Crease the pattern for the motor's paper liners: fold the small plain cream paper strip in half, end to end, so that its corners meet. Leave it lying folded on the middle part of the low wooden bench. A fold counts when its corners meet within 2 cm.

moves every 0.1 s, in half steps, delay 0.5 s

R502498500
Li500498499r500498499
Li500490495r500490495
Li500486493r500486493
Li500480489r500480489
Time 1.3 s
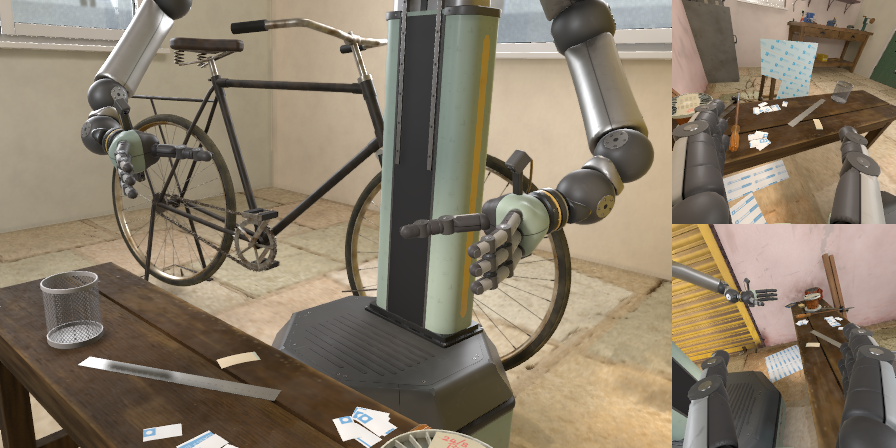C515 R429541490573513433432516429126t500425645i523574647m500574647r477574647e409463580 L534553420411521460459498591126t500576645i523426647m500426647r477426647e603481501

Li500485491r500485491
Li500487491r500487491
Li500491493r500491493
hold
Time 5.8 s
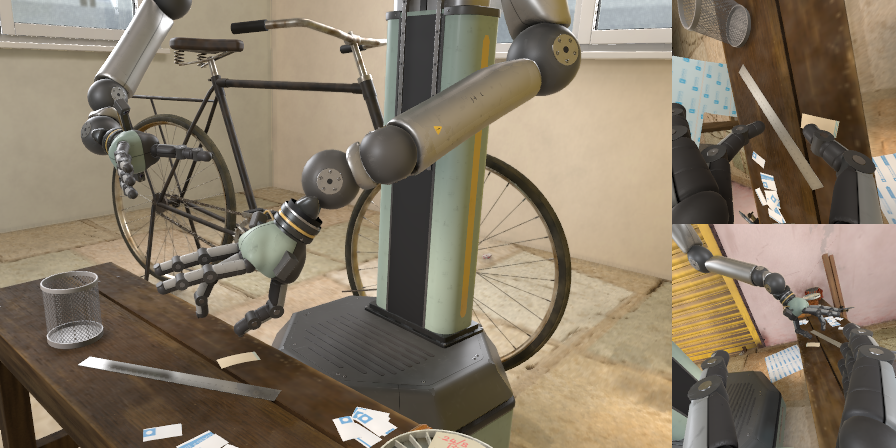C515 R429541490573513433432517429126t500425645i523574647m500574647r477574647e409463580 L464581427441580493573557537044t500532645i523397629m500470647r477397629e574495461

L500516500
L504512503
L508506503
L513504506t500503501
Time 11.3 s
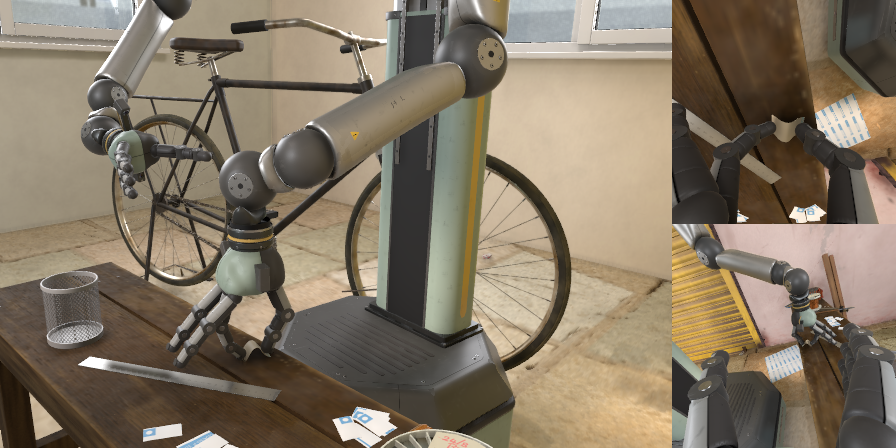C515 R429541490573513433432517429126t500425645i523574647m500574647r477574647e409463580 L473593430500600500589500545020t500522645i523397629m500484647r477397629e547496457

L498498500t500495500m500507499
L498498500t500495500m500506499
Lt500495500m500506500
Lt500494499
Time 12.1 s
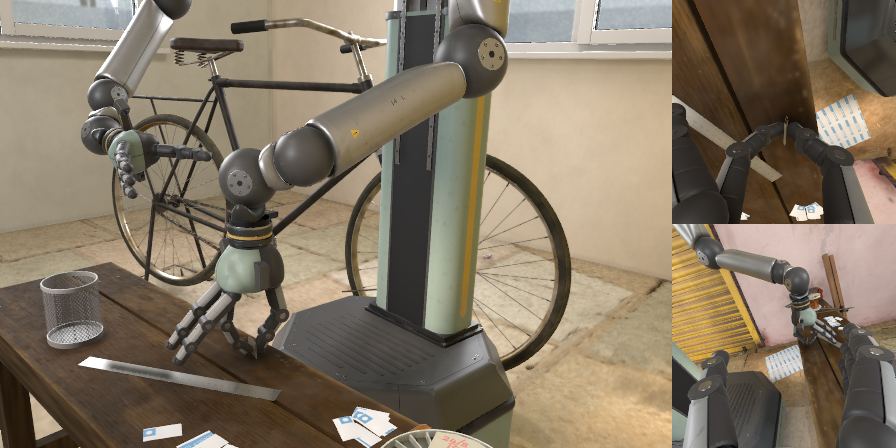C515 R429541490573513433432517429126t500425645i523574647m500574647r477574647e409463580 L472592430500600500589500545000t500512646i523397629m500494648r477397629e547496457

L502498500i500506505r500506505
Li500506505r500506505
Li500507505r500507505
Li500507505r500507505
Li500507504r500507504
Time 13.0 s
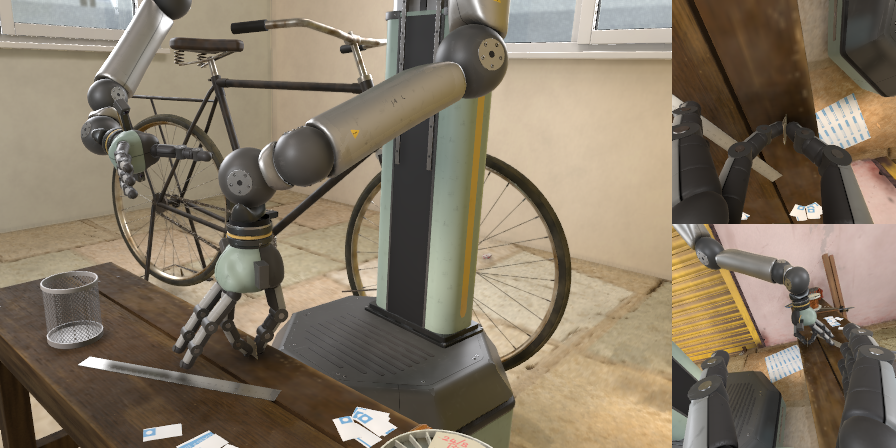C515 R429541490573513433432517429126t500425645i523574647m500574647r477574647e409463580 L472592430500600500589500545000t500511646i523408638m500494648r477408637e547496457

Lt500509499i500487491m500488498r500486490
Lt500511500i500489491m500487499
Lt500507500m500491500r500495496
L502496500t500503500m500497500
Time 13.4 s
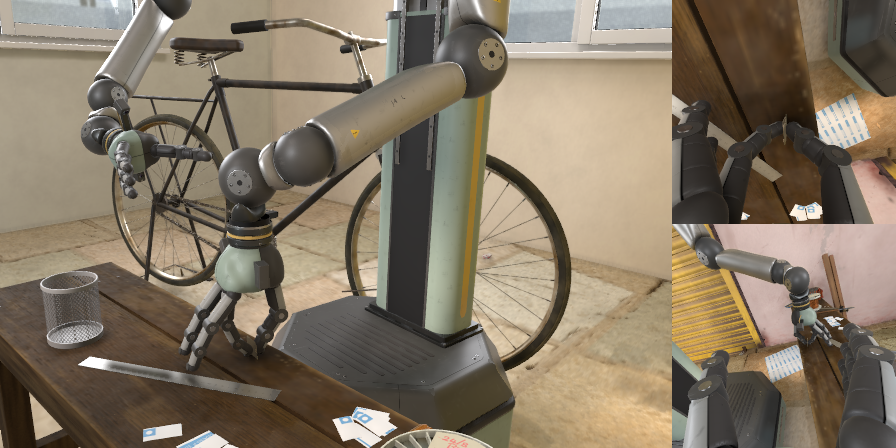C515 R429541490573513433432517429126t500425645i523574647m500574647r477574647e409463580 L472592430500600500589500545000t500511646i523414641m500494648r477414641e547496457

L502494500i500496496
L502494500i500496496r500499499
hold
hold
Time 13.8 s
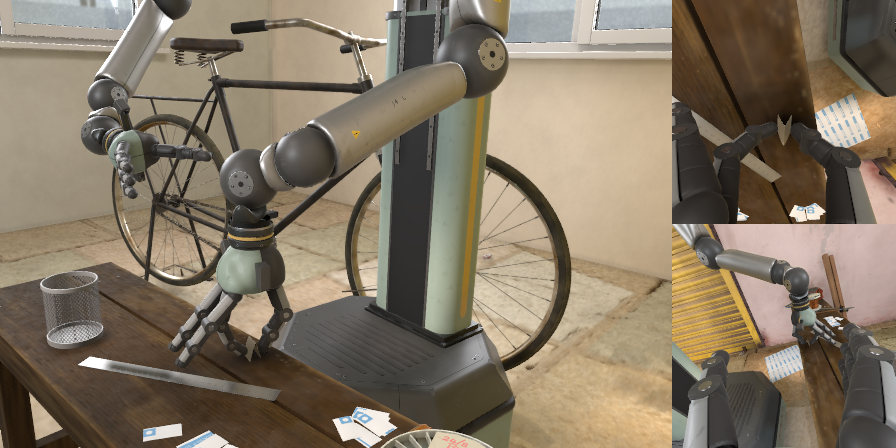C515 R429541490573513433432517429126t500425645i523574647m500574647r477574647e409463580 L473592430500600500589500545017t500518645i523400631m500483646r477399631e548496457

hold
L502496502500498500500t500497500i500496496m500502500
L502496502500496500500t500495500m500504500
L502496500
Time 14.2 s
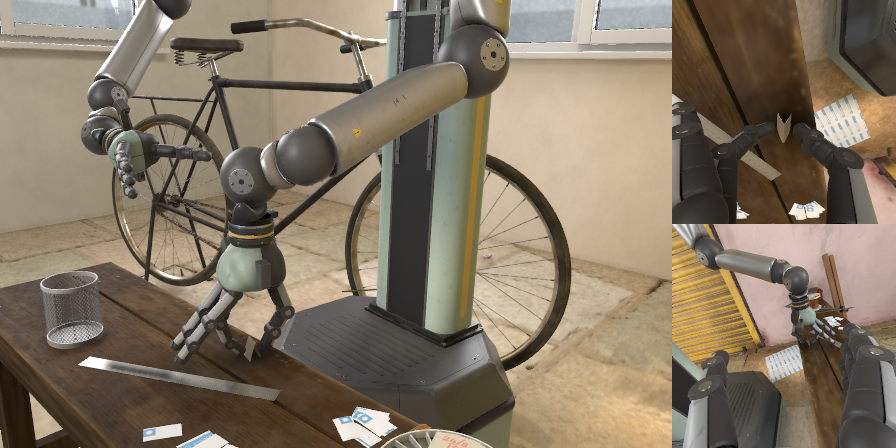C515 R429541490573513433432516429126t500425645i523574647m500574647r477574647e409463580 L473591430500600500589500545021t500520645i523401633m500482646r477398629e548496458

L502496500500498500500t500495500m500504500
L502496500t500495500m500504500
L500496500t500495500m500504500
L500496500t500495500m500504500
L500496500t500495500m500504500
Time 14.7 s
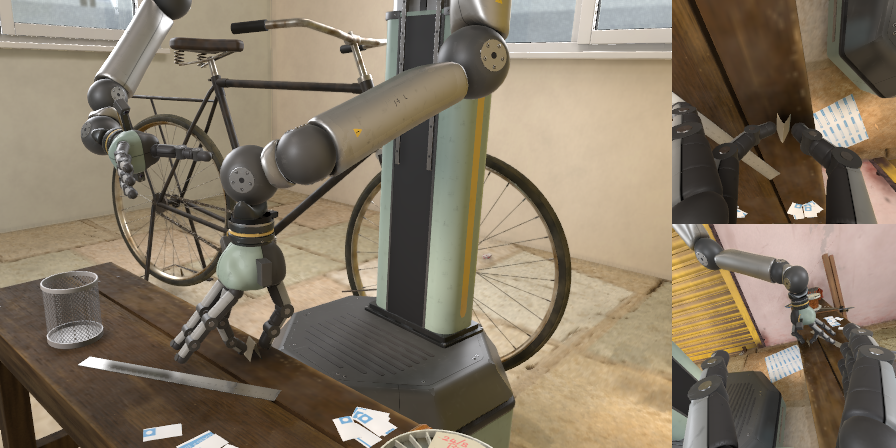C515 R429541490573513433432517429126t500425645i523574647m500574647r477574647e409463580 L473591430500600500588500547016t500517645i523402633m500484646r477397629e548496458

L502496500t500495500m500504500
L504496501t500495500m500504500
Lt500495500m500505500
Lt500494500m500505500
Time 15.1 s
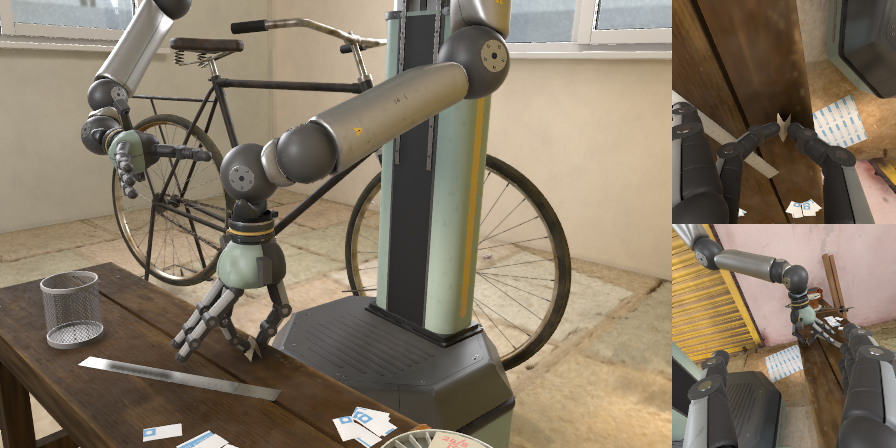C515 R429541490573513433432517429126t500425645i523574647m500574647r477574647e409463580 L473591430500600500588500547006t500512645i523402633m500488646r477397629e548496458

Lt500494499m500507499
Lt500494497i500496496m500507497
L502498500500500502500t500489495i500498498m500516493r500504504
L500494500495500509500t500484492i500501501m500523489r500506505
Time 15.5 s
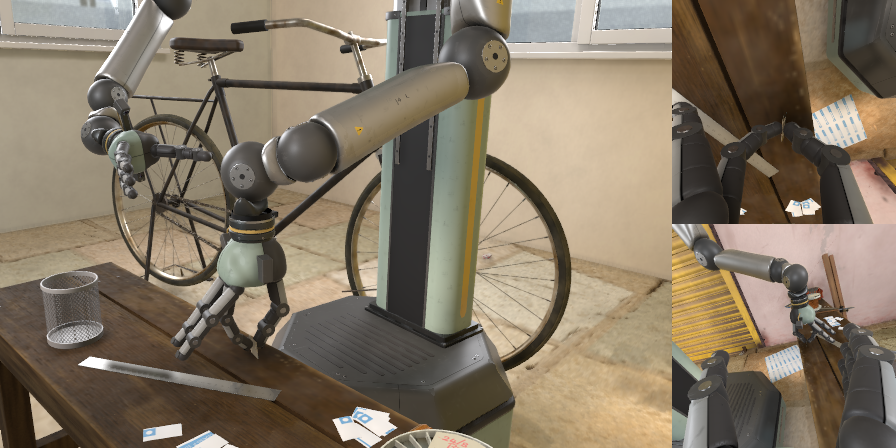C515 R429541490573513433432517429126t500425645i523574647m500574647r477574647e409463580 L473590430500600500588500547000t500508645i523402633m500491647r477397629e549497459

L498488498490500517500t500483492i500504503m500524488r500506505
L498490500487500524500i500505504r500506505
L496496499484500530500i500505504r500506505
L496500499483500534500i500505504r500507505
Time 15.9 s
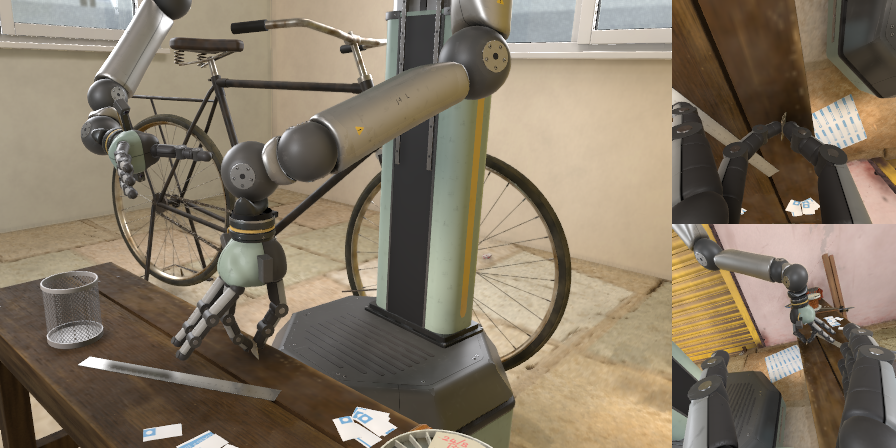C515 R429541490573513433432517429126t500425645i523574647m500574647r477574647e409463580 L473590430500600500588500547000t500508647i523402633m500491648r477397629e549497459

L496500499483500536500r500506504
L496502499483500534500
L496506499481500534500r500505503
L496508497483500532500r500505503
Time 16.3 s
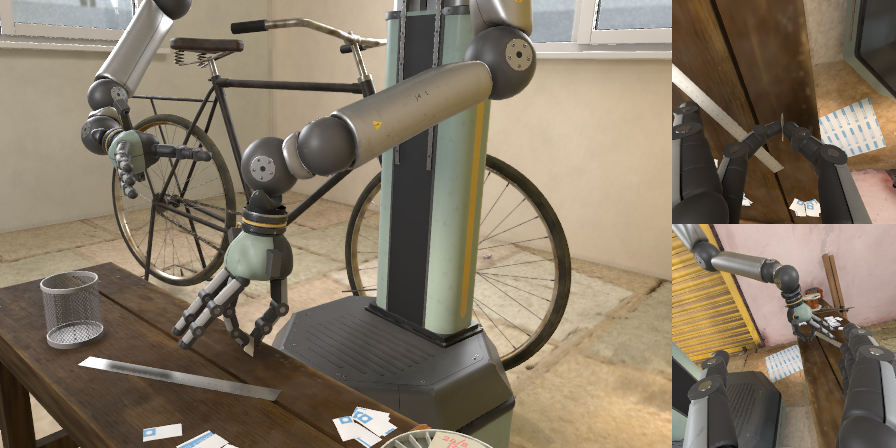C515 R429541490573513433432516429126t500425645i523574647m500574647r477574647e409463580 L472588430486599492587516547000t500507646i523406637m500491648r477404635e558496458

L500508498486500526500r500505503
L504506501490500515500r500504502
L509504505495500505500
L511502506r500502501
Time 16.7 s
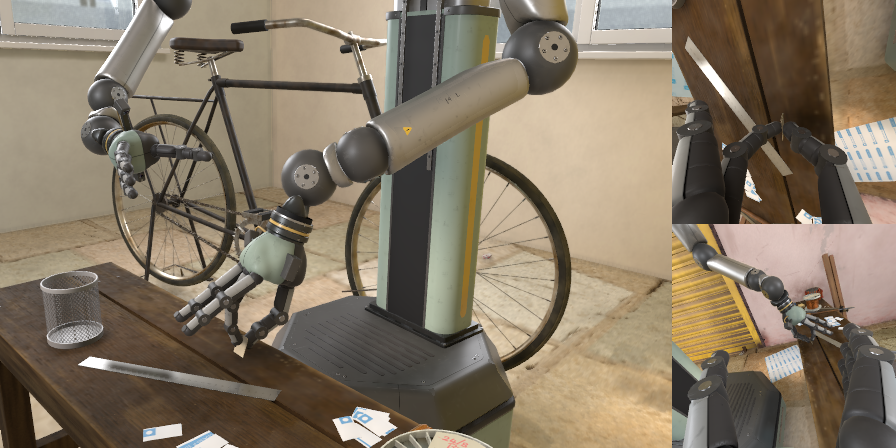C515 R429541490573513433432516429126t500425645i523574647m500574647r477574647e409463580 L470589429462590480579543543000t500507646i523412641m500490648r477411640e571494456

L509502505r500502501
L506502503r500502501
L504500503r500502501
hold
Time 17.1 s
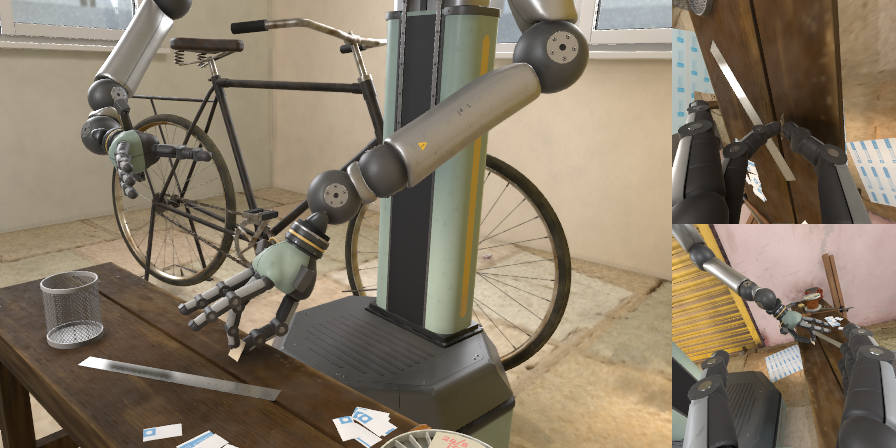C515 R429541490573513433432517429126t500425645i523574647m500574647r477574647e409463580 L470591429449581472572558538000t500507646i523412641m500490648r477417643e575494458

Lr500502500
Lt500484492r500501500
L502494500t500491494i500496497m500516491r500494497
L504490503t500504497i500493495m500501496r500486492
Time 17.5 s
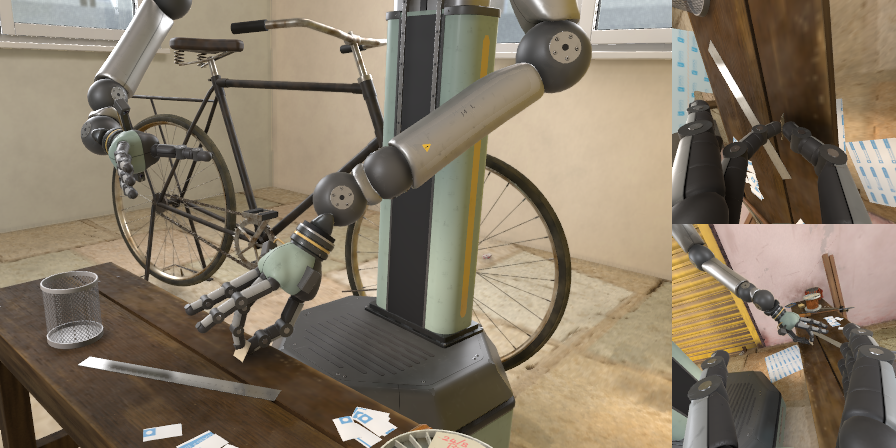C515 R429541490573513433432517429126t500425645i523574647m500574647r477574647e409463580 L472591430448581472571559538000t500507646i523412641m500490648r477419644e576494459

L508490503t500513499i500487490m500491499r500486492
L512490504t500515500i500487490m500489500r500487491
L513492506t500514501i500491493m500488501r500488491
L515492508t500507500i500494494m500495500
L511484508t500502500
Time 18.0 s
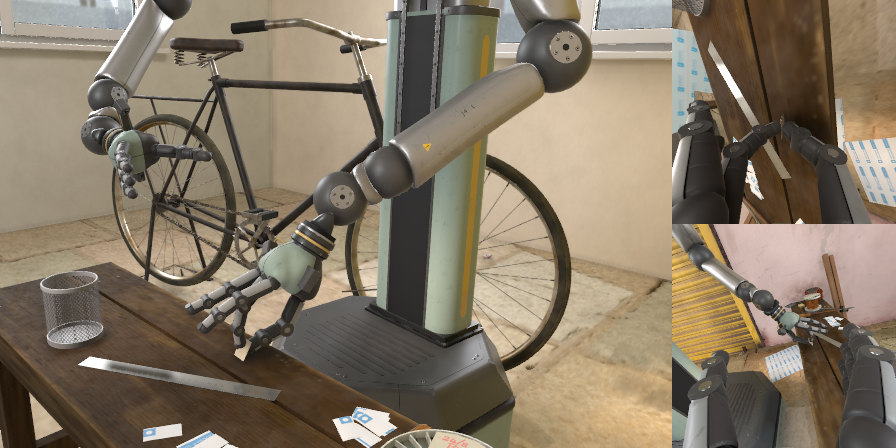C515 R429541490573513433432517429126t500425645i523574647m500574647r477574647e409463580 L472591430448581472571559538000t500507646i523412641m500490648r477419644e577494459

L509478505i500497497r500498498
L508474503e516492488
L506474501
L502484500r500498498
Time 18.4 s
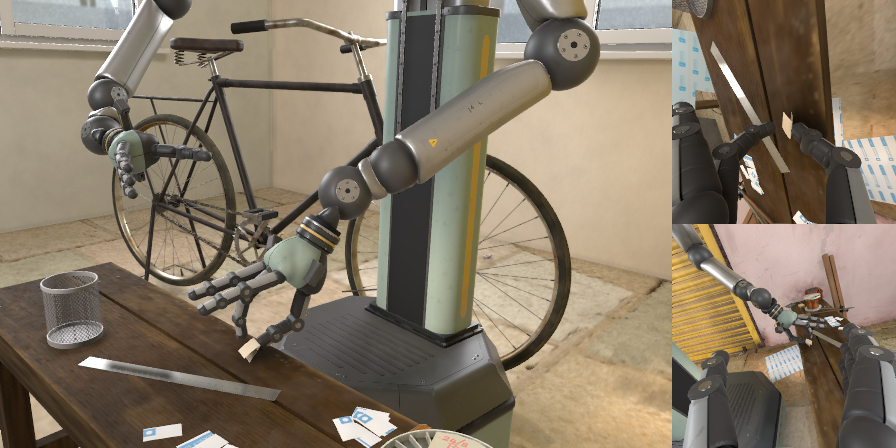C515 R429541490573513433432517429126t500425645i523574647m500574647r477574647e409463580 L474589431448581472571559538021t500520645i523401632m500481647r477403634e580493459

L502494502i500496496
hold
hold
L502486498t500502500m500499500
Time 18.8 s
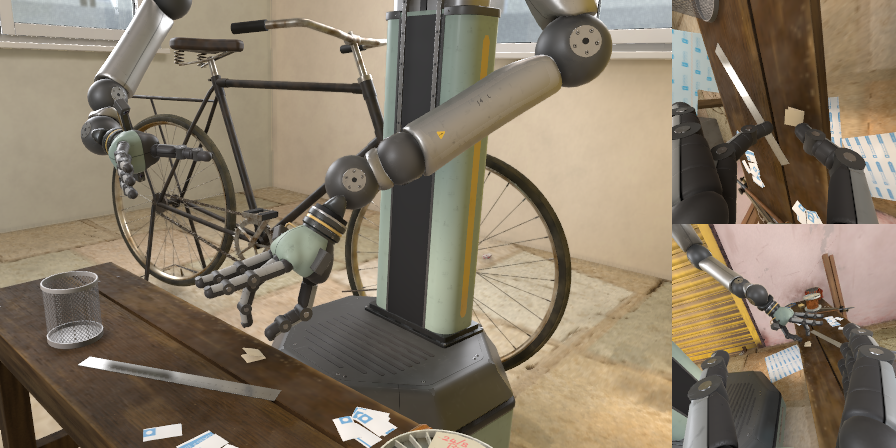C515 R429541490573513433432517429126t500425645i523574647m500574647r477574647e409463580 L476585432448581472572559538025t500522645i523401632m500480647r477399630e583491458

L502472500t500505500m500495500
L504460503t500508500m500492500
L506452503500500502500t500511500m500489500
L510450503499500504500t500512500m500488500
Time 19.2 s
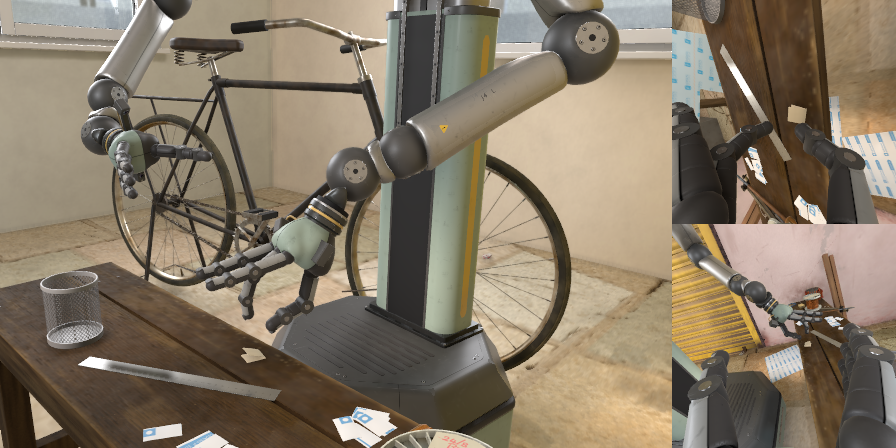C515 R429541490573513433432517429126t500425645i523574647m500574647r477574647e409463580 L476583432448581472571559538025t500522645i523400631m500480647r477399631e585491458

L513452508497500504500t500513500m500488500
L517454510497500506500t500513500m500488500
L519456511497500506500t500513500m500488500
L519464509497500506500t500513500m500488500
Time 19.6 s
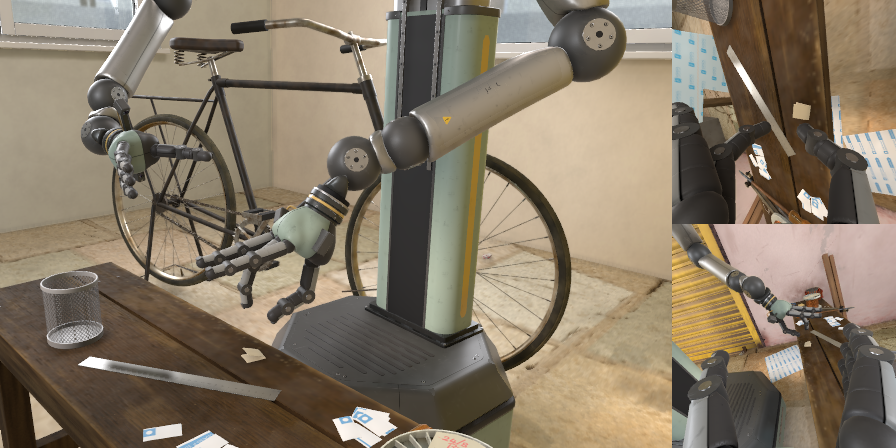C515 R429541490573513433432517429126t500425645i523574647m500574647r477574647e409463580 L477578433448581472571559538032t500526645i523400631m500476647r477399631e587489457

L515476508497500506500t500513500m500488500
L510488503t500513500m500488500
Lt500512500m500488500
L500498500t500513499m500488499
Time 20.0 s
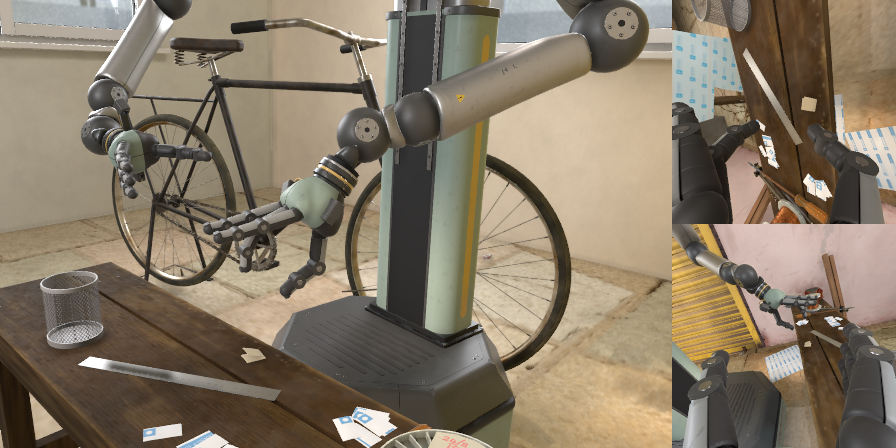C515 R429541490573513433432517429126t500425645i523574647m500574647r477574647e409463580 L479567434446579471570561537059t500539645i523400631m500462647r477399631e594486456

Lt500512499m500489499
Lt500512500m500489500
Lt500510501m500489500
Lt500506501
